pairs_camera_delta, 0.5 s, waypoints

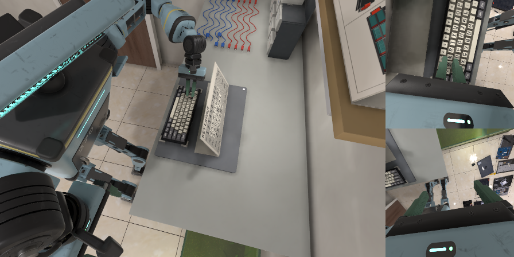R -182 192 394, 2 47 88, -24 86 -46, 110. L -11 -160 889, -9 83 55, -97 -19 14, 14. Base. Camera 770, -1 -47 -88

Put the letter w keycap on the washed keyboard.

L: position x=+0 y=+5 z=+10 rotation rx=+0.0 ry=+0.0 rz=-0.1 grip=+10
